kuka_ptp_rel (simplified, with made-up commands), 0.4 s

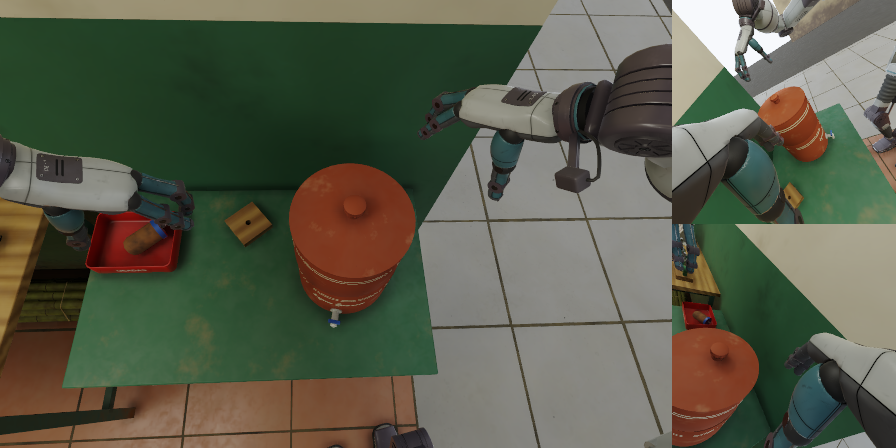R joints 71 64 -33 140 66 -84 39, 540 -205 451, 5 2 -100, 91 41 6, 119, tips 21 -14 152, 30 130 153, 6 130 155. L joints 141 72 -118 113 129 -64 -59, 570 292 427, 0 0 -100, 0 100 0, 119, tips 21 14 152, 30 -128 154, 6 -130 155. Torso joints 482. Camera 286 99 925, 39 -16 -91, -29 -95 4

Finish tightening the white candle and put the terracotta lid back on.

R: PTP_REL {A1 -3.53, A2 8.10, A3 2.92, A4 -1.75, A5 4.78, A6 7.10, A7 -4.80}
L: PTP_REL {A1 -0.17, A2 -0.07, A3 -0.04, A4 -0.28, A5 0.13, A6 -0.02, A7 -0.27}
